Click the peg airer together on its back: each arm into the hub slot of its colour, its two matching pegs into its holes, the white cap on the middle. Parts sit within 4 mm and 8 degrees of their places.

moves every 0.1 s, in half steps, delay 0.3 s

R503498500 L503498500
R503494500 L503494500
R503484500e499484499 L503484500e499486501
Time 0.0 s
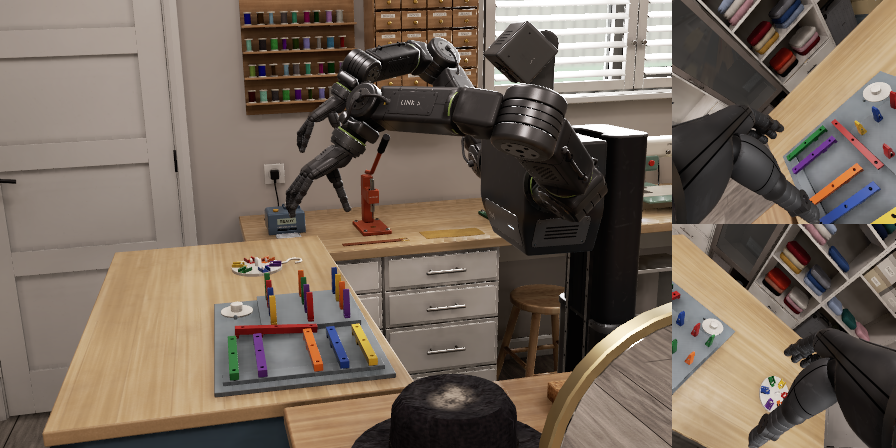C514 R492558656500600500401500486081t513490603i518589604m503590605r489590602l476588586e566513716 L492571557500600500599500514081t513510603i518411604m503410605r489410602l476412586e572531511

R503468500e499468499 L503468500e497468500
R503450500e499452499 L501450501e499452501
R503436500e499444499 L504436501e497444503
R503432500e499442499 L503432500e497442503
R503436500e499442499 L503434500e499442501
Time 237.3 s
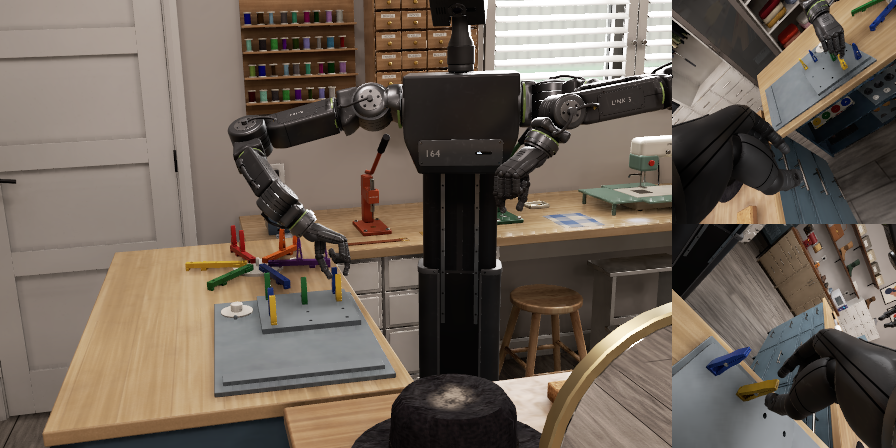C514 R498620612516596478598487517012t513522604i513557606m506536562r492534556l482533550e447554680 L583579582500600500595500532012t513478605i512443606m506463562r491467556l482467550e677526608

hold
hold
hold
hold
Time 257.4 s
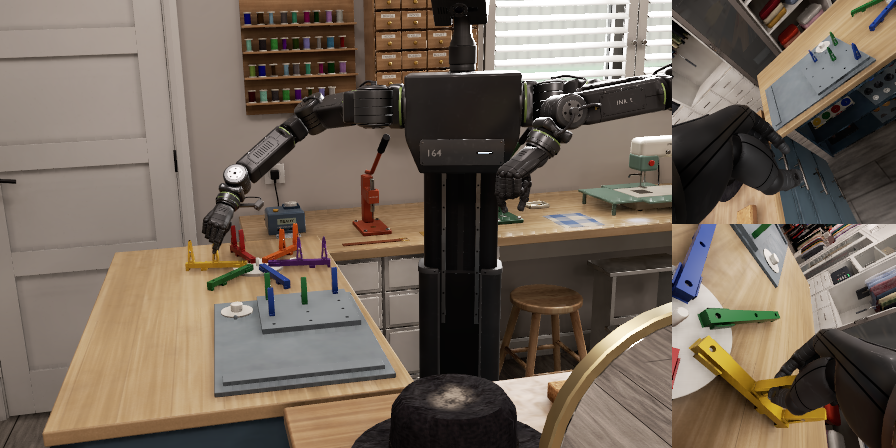C514 R418626690469595492491488401002t512529604i514548605m505538552r492535547l482535543e483546748 L584579582500600500595500532012t513478605i512443606m506463562r491467556l482467550e677526608

R499510501t501506499i501494498
R501502501t501500500i500499500
R501498501t500499500i500501500
R501496501t501498500i500502500
R501490501t500498500i500502500
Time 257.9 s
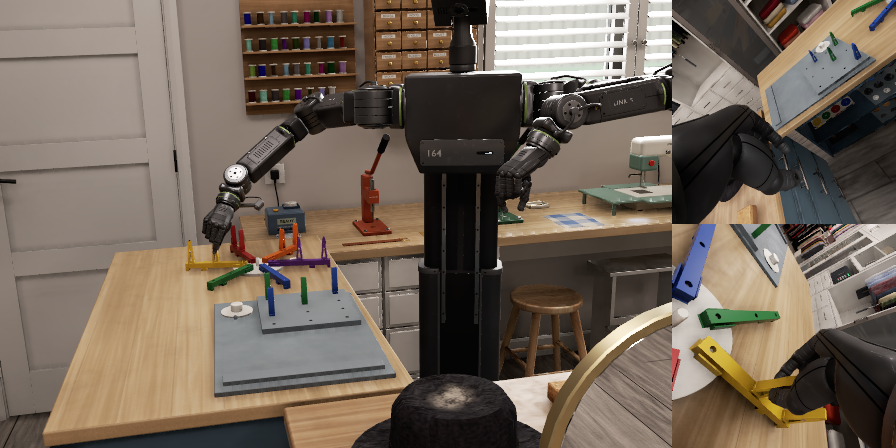C514 R418626690469595492491488401002t512529604i514549605m505538552r491536547l482535543e483546748 L584579582500600500595500532012t513478605i512443606m506463562r491467556l482467550e677526608

R501480501t500497500i499503500
R501454501t500495500i499506500m500499502r500498502l500499503
R503432500t500497500m500499506r501498503
R505426494499494499500t501498500m500500505r500499505l501499505
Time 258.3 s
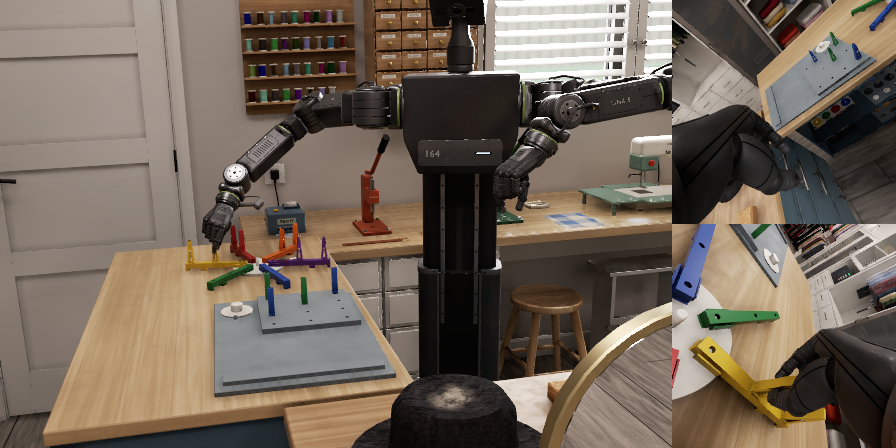C514 R418626690469595492491489401006t512526604i514551606m505538553r491536547l482535543e484545748 L583579582500600500595500532012t513478605i512443606m506463562r491467556l482467550e677526608

R512432484499486499500m500500503r500500504
R525454463499470499500m500500502r500500502l500500502e490472493
R538474440500454497500t500499500m500500502r500500502l500500501e474492484
R553490411500434497500l500500501e456508474
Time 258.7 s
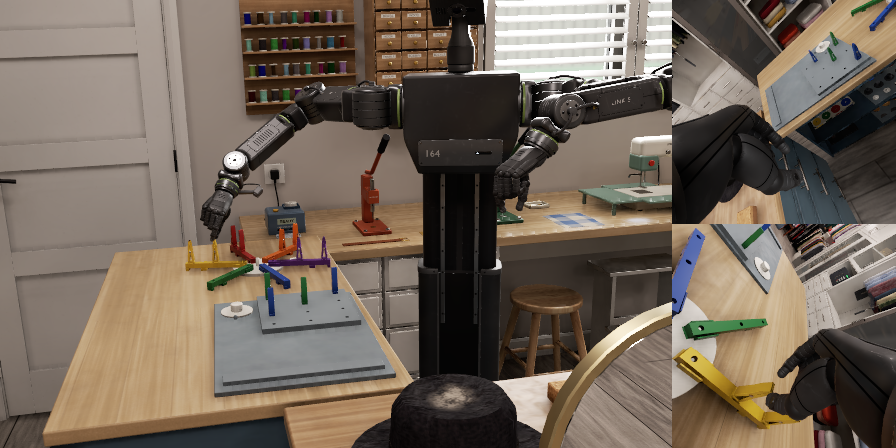C514 R418615689470595491493488401012t513523604i513557606m505537558r491534552l482534547e485538749 L583579582500600500595500532012t513478605i512443606m506463562r491467556l482467550e677526608

R563498390500418497500m500500502r500500502e441520461
R571500379500406497500m500500502r500500502l500500501
R575500371500402497500
R578498368501400496500m500500502
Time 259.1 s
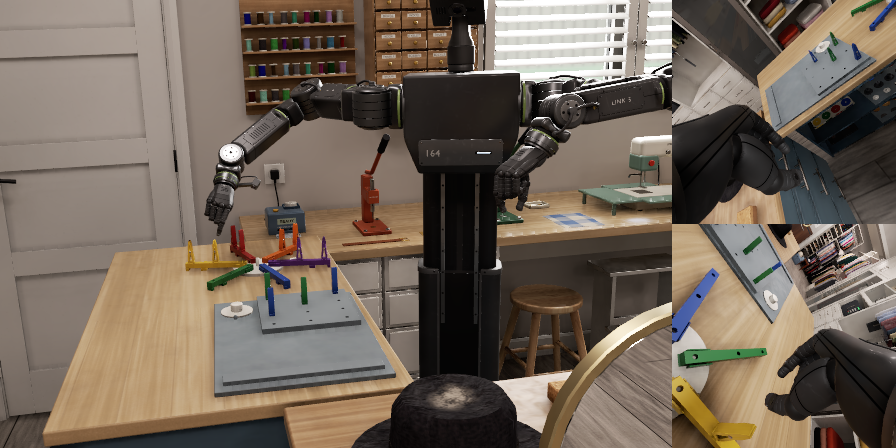C514 R424612679474595484517489402012t513522604i513557606m505537560r492534553l482534549e482536747 L583579582500600500595500532012t513478605i512443606m506463562r491467556l482467550e677526608

R579498367503400497500
R579498367503400497500
R579498367503400497500
R578498368503400497500
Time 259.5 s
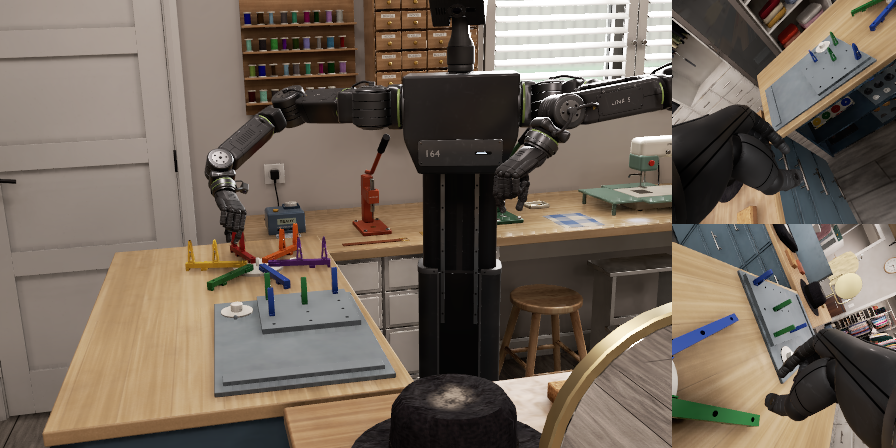C514 R436612658487596474565488425012t513522604i513557606m505536562r492534555l482534549e469540738 L583579582500600500595500532012t513478605i512443606m506463562r491467556l482467550e677526608

R576498370501402499500
R570498380501410499500
R562498395501422499500
R548506422501442499500
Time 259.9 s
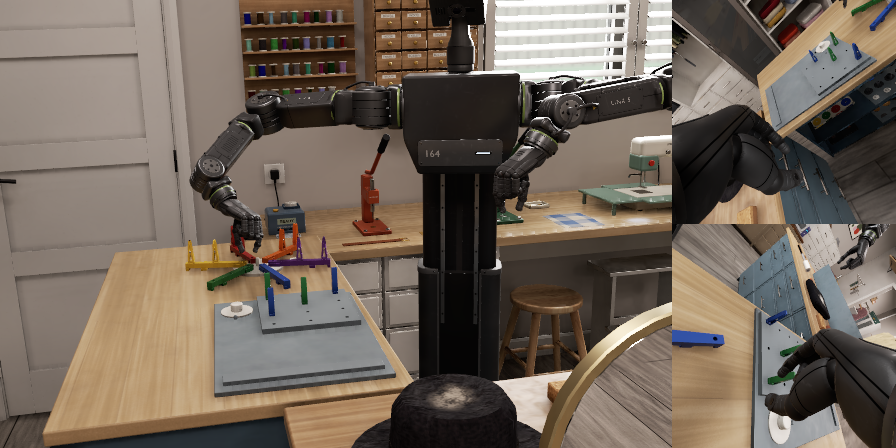C514 R448612636504596473595488470012t513522604i513557606m505536563r492534555l482534549e453542717 L583579582500600500595500532012t513478605i512443606m506463562r491467556l482467550e677526608

R534516450500462500500
R520520475499480501500
R509520490
hold
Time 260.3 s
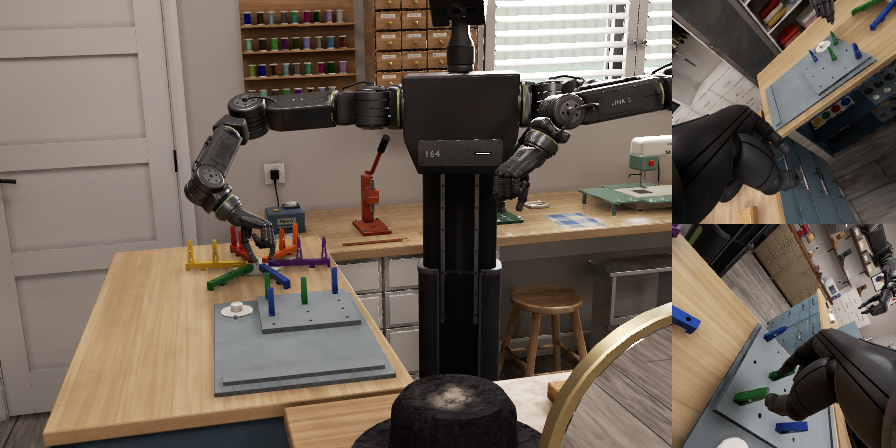C514 R457613620515596478599487511012t513522604i513557606m505536563r492534555l482534549e445541691 L583579582500600500595500532012t513478605i512443606m506463562r491467556l482467550e677526608

R501506501
R501502501500500500500
hold
hold
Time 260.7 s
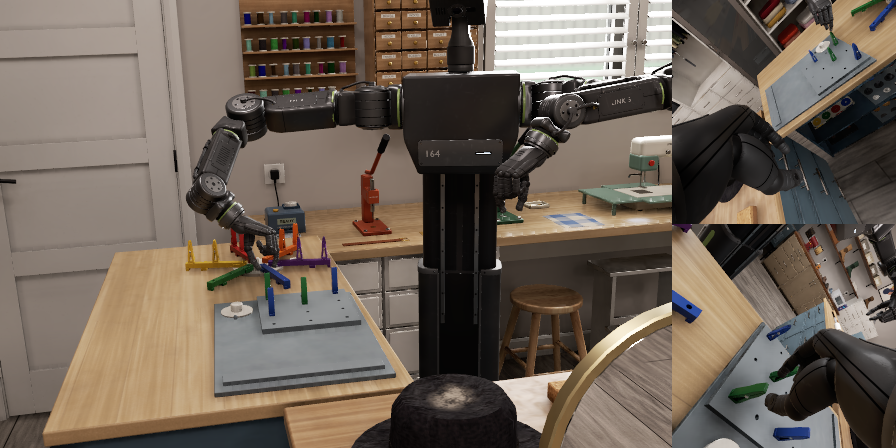C514 R459616618516596478598488517012t513522604i513557606m505536563r492534555l482534549e445541683 L583579582500600500595500532012t513478605i512443606m506463562r491467556l482467550e677526608

R503498503
hold
R503500503
R501514501
R503528503
R503538503
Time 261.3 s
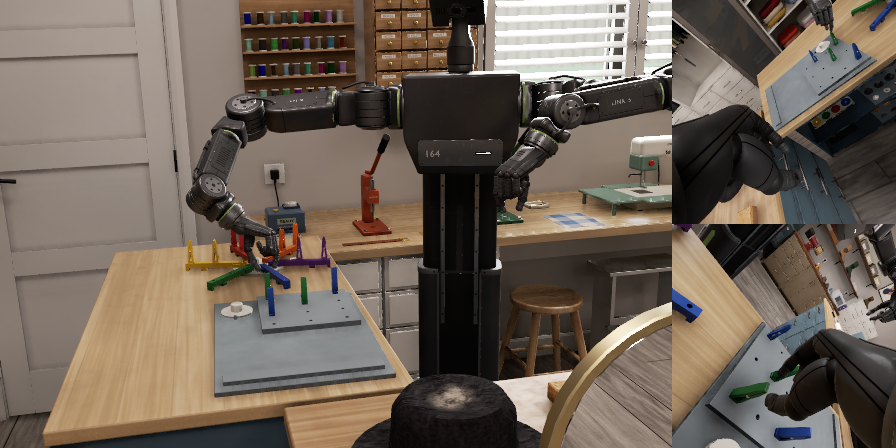C514 R459616618516596479598487517012t513522604i513557606m505536563r492534555l482534549e445541683 L583579582500600500595500532012t513478605i512443606m506463562r491467556l482467550e677526608

R502540504
R500534503
R500526503
hold
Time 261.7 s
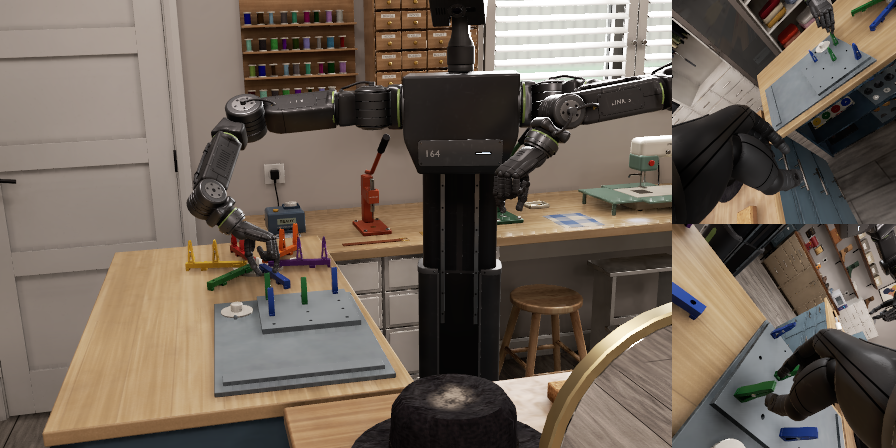C514 R459620618516596479598487517012t513522604i513557606m505536563r492534555l482534549e445542681 L583579582500600500595500532012t513478605i512443606m506463562r491467556l482467550e677526608

R503506503
hold
hold
hold
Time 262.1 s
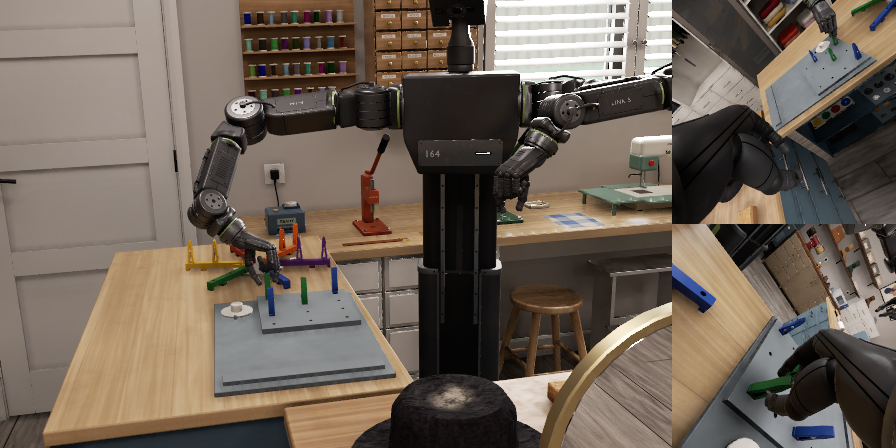C514 R459624618516596479598487517012t513522604i513557606m505536563r492534555l482534549e445543679 L583579582500600500595500532012t513478605i512443606m506463562r491467556l482467550e677526608

R501500501500502500500t500502500i500496499l501499501
R501502501t500504500i500494499
Ri500495500
R501502501t500504500i500496500
Rt500503500i500496500
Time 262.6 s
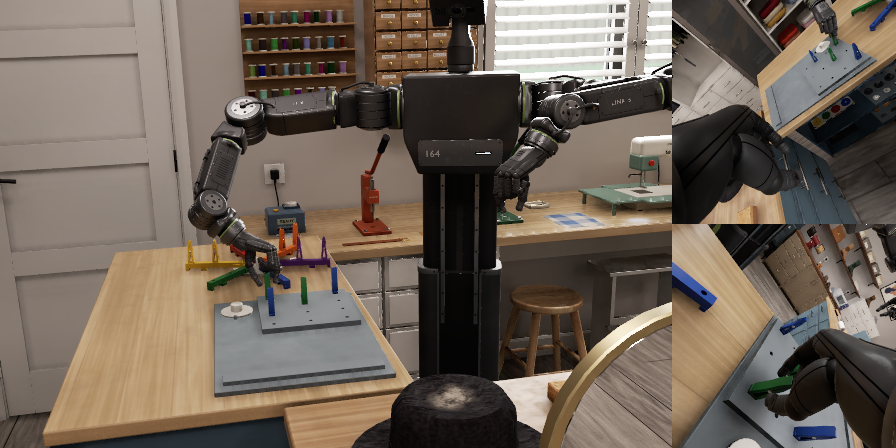C514 R459625618516596479598487517012t513522604i513556606m505536563r492534555l482533550e445543679 L583579582500600500595500532012t513478605i512443606m506463562r491467556l482467550e677526608

R501498501t500503500i501495500
R501496501t500504500i500501500
R501494501t500501500i500498500
R501484501t501505498i501494498m500500499r500500499l500500499
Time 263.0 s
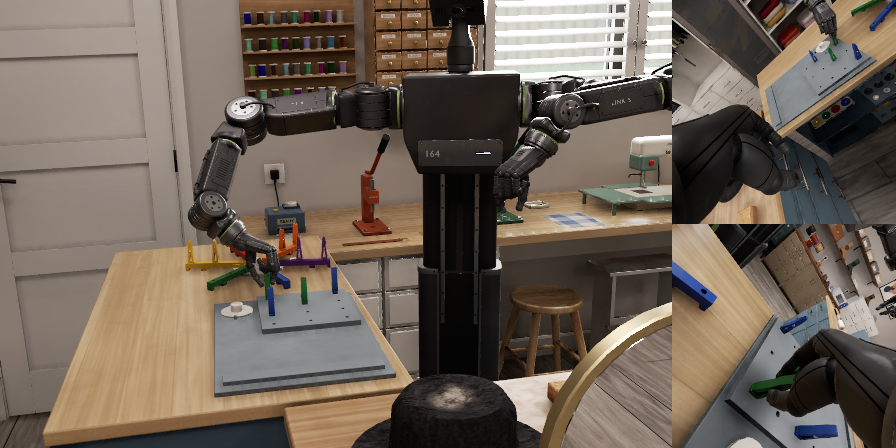C514 R459625618516596478598487516004t513527604i513550605m506536562r492534555l482533550e445543679 L583579582500600500595500532012t513478605i512443606m506463562r491467556l482467550e677526608

R502472504t501509497i502488496m500500497r500500497l500500498
R498452511499504501500t501511496i502488495
R490438523499510501500t501512497m500500497l501500498
R472444553500522500500t501512496m500500497r500500498l501501498
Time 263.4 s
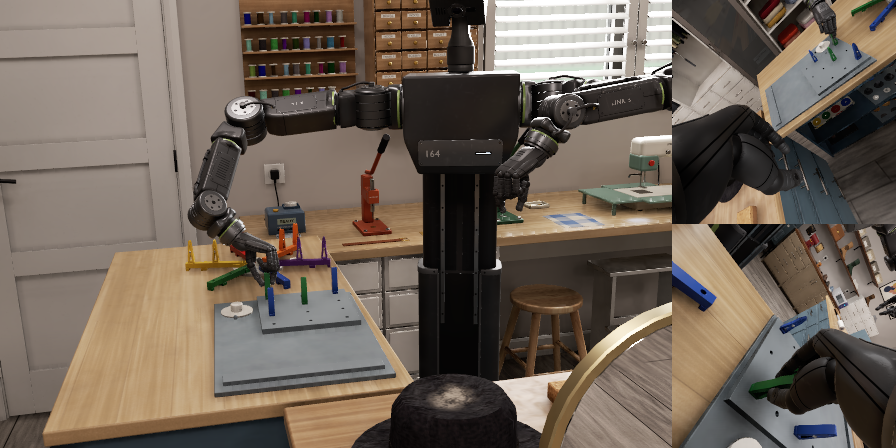C514 R459624618516596479598487516002t513528604i513549605m506537562r492534555l482533550e445542680 L583579582500600500595500532012t513478605i512443606m506463562r491467556l482467550e677526608

R455460583500534500500r500500498
R434480618500548500500m500500497r500500498l500500498
R421492639500556500500
R413498653500562500500m500500497r500500498l500500498
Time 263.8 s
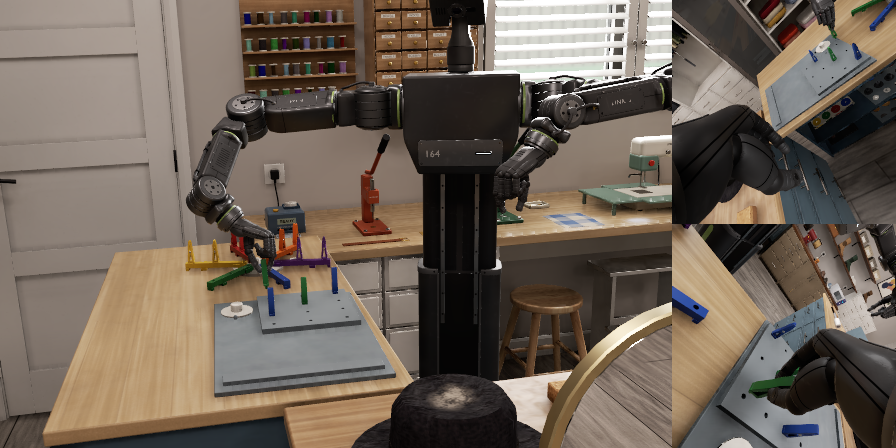C514 R457617621514596477599488512002t513528604i513548605m506537559r492534552l483533547e445541687 L583579582500600500595500532012t513478605i512443606m506463562r491467556l482467550e677526608

R412498655500564500500
R419498645500560500500
R429500627503554500500m500501498r500501498l500501498
R449510596503540500500e536508556
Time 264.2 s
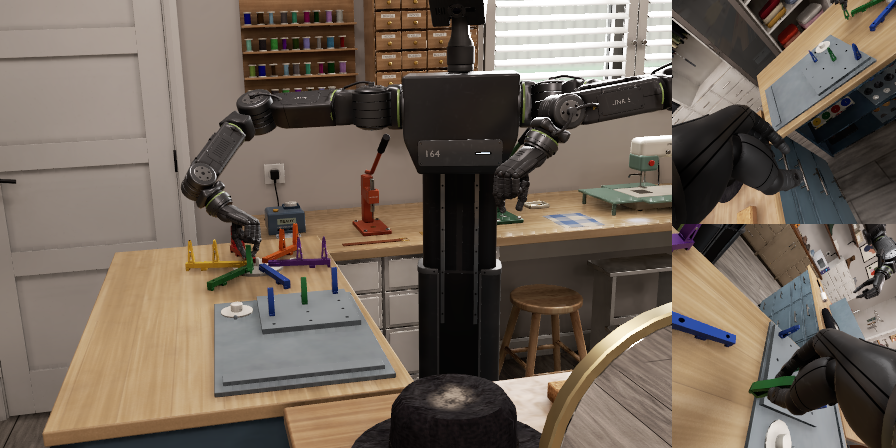C514 R445614640508596474598488484001t513529604i513548605m506537556r492534550l482533545e450540709 L583579582500600500595500532012t513478605i512443606m506463562r491467556l482467550e677526608

R467520564503526500500e525518535
R482524535500514500500e512520516
R494524516e503512503
Rr499501499l500501500
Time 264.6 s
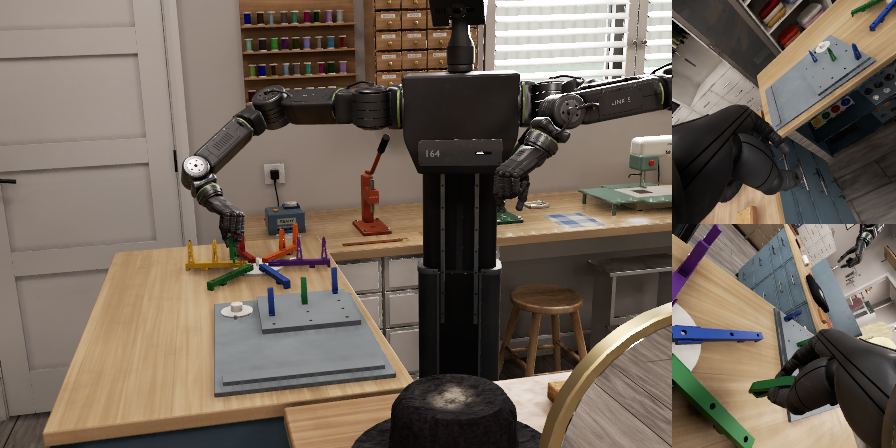C514 R433615662500596473588488455002t513529604i513548605m506538553r492535548l482534543e458539725 L583579582500600500595500532012t513478605i512443606m506463562r491467556l482467550e677526608

R503508503
hold
hold
R501498501
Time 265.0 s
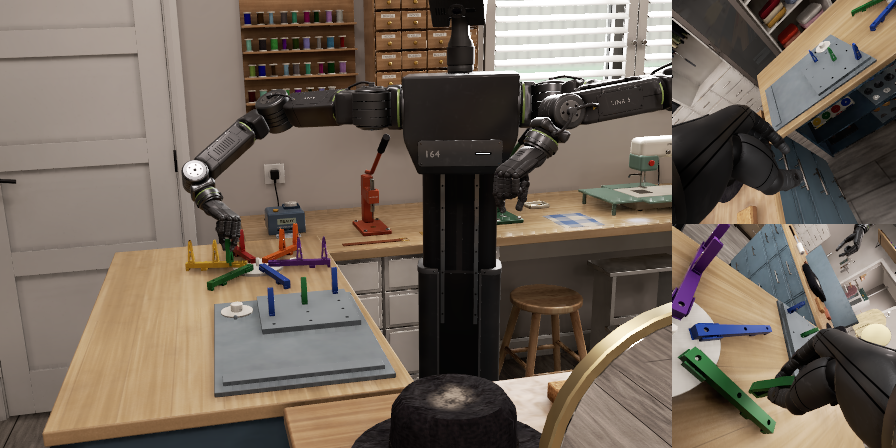C514 R430619666498596473585487449002t513529604i513548605m506538553r491535547l482535543e459542726 L583579582500600500595500532012t513478605i512443606m506463562r491467556l482467550e677526608

hold
R501498501502502504500
R504498501502504507500
R504510501503504508500
R504532504
R503538503
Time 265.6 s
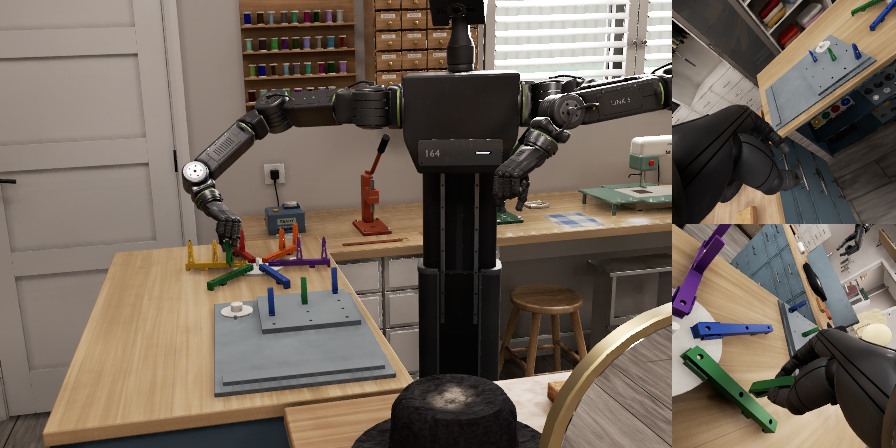C514 R430619666498596474585488449002t513529604i513548605m506538553r491536547l482535543e459542726 L583579582500600500595500532012t513478605i512443606m506463562r491467556l482467550e677526608

hold
R501508501
hold
hold
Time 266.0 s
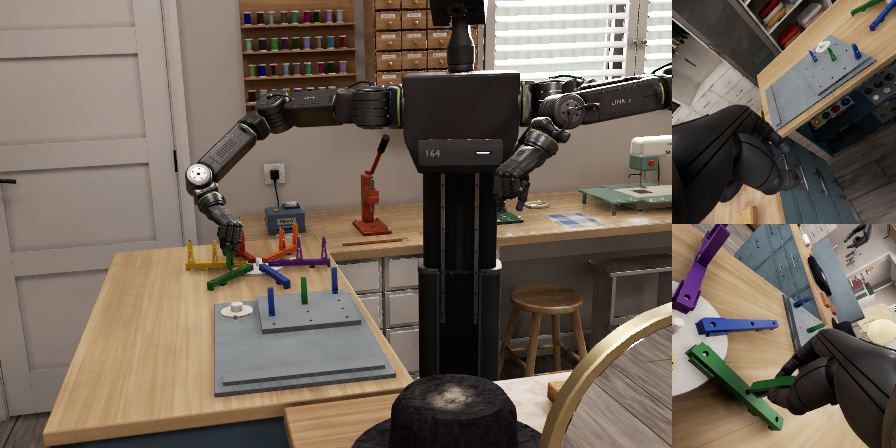C514 R431623666494597475585492447002t513529604i513548605m506538553r491536547l482535543e459543726 L583579582500600500595500532012t513478605i512443606m506463562r491467556l482467550e677526608

hold
R501502501500504500500
R501504501499508499500
R501510501499510499500
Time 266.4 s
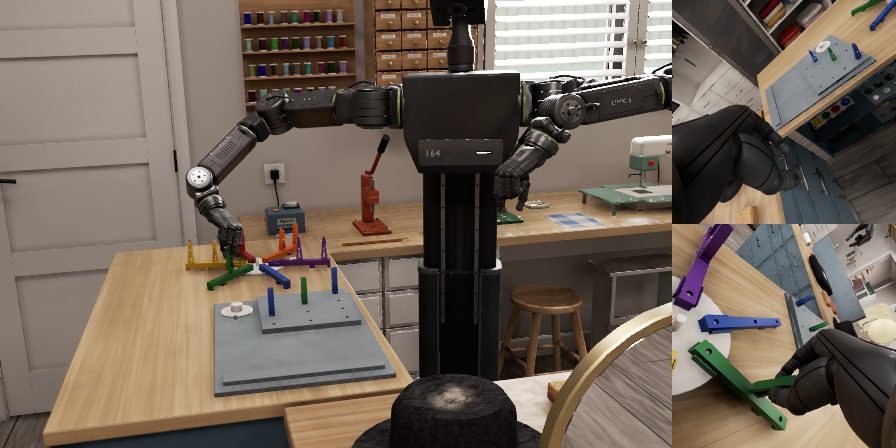C514 R431623666494597475585492447002t512529604i513549605m506538553r491536547l482535543e459543726 L583579582500600500595500532012t513478605i512443606m506463562r491467556l482467550e677526608

R501516501
R499522501500506500500
R499526501500506500500
R497528500t504509497i502488496
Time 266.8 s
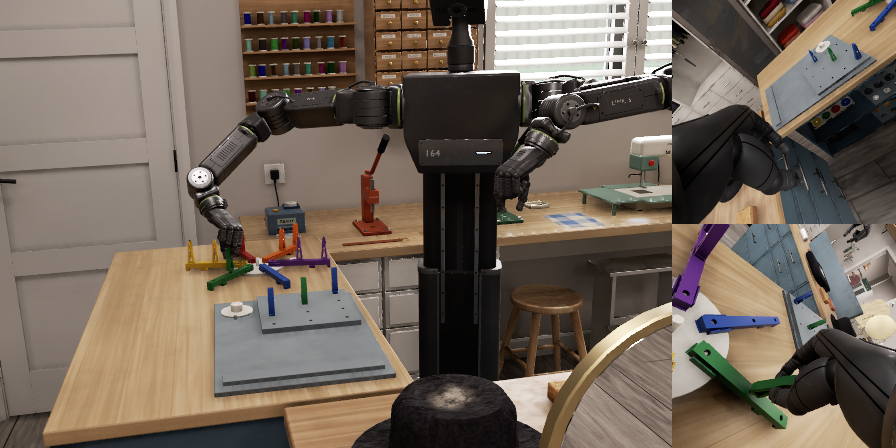C514 R431624666493597475583491444001t512530604i513549605m506538553r491536547l482535543e460543727 L583579582500600500595500532012t513478605i512443606m506463562r491467556l482467550e677526608

R497526503500504500500t503509497
R497526503
hold
hold
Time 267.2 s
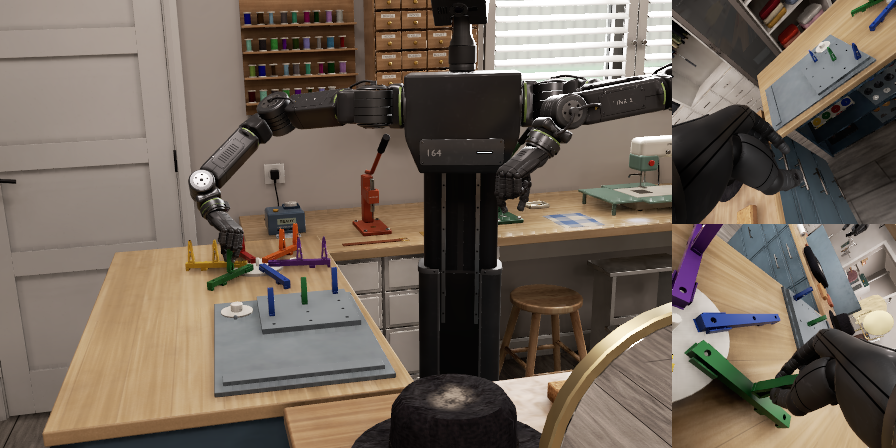C514 R431626665493596474581491442002t511529603i513549605m506538552r491536547l482535543e460544726 L584579582500600500595500532012t513478605i512443606m506463562r491467556l482467550e677526608

hold
R497508500t502508498i501492497m500500501
R499500501t501503499i501497499
R501498501t500499500i500501500
R501496501i500501500
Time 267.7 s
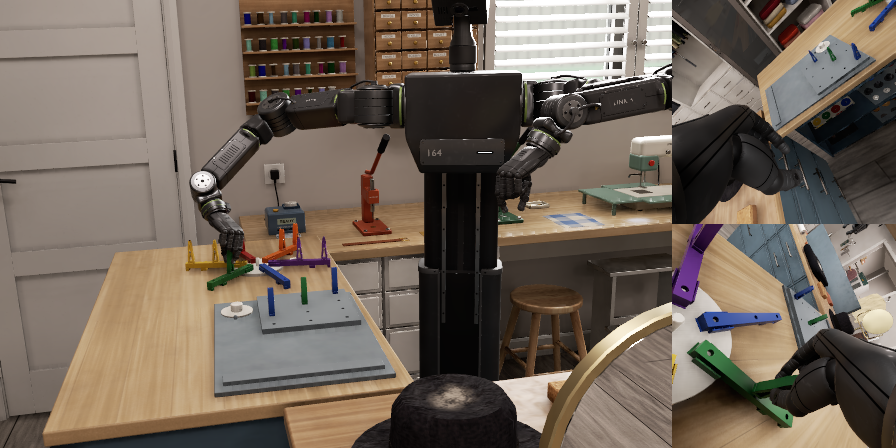C514 R431626666492596474581491442002t511529603i513548605m506538551r491536547l482535543e460545727 L584579582500600500595500532012t513478605i512443606m506463562r491467556l482467550e677526608

R501490501t500498500i499501500
R503480500t500497500i499502500
R504456501t500496500i499504500
R504434501t500498500i500503500
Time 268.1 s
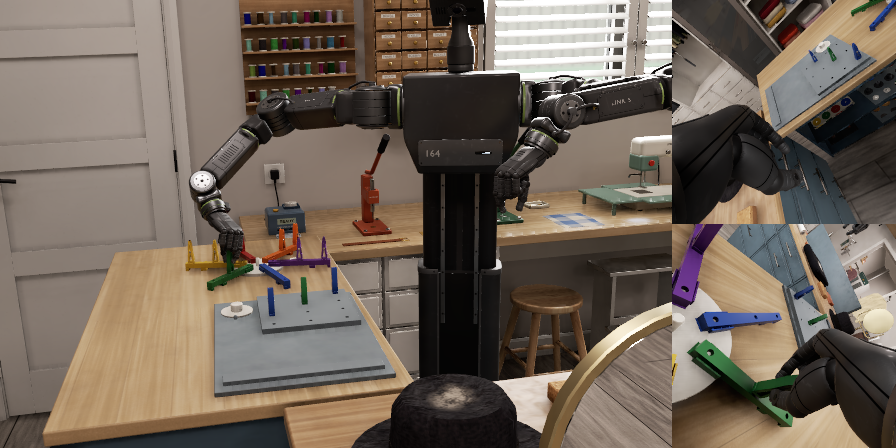C514 R431626666492596475581491441004t511528603i513550605m506538552r491536547l482535543e460544727 L583579582500600500595500532012t513478605i512443606m506463562r491467556l482467550e677526608

R508426497500498500500t501498501i500503500m500501503r500498502l500500502
R514432488500494500500i500502500m500499504r500498505l500498504
R532452467500486500500t502498501i500502500m500498505l501497504
R549472445500476500500m499499504l501498504
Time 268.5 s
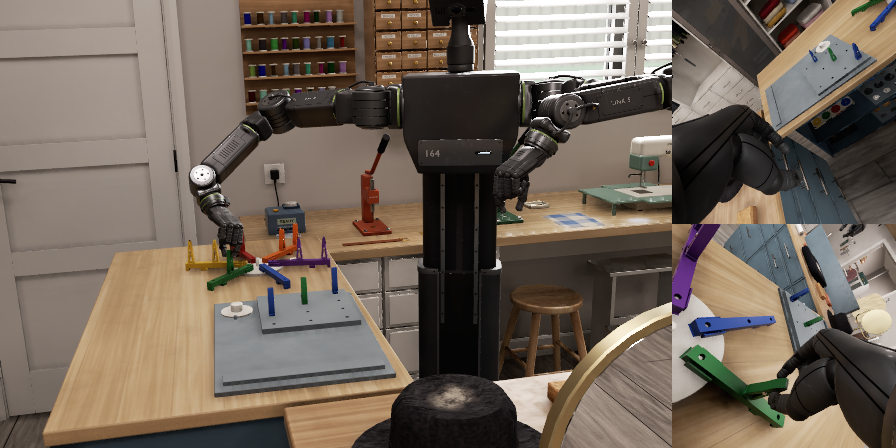C514 R431619665492596475581491441009t510524603i513554605m506538552r491536547l482535543e462540730 L583579582500600500595500532012t513478605i512443606m506463562r491467556l482467550e677526608

R573488418499466499500m500498504r501500502l500500502
R589496397500458497500m500499504l500500502
R601498384500452497500m500499503r500500502
R608498379500450497500
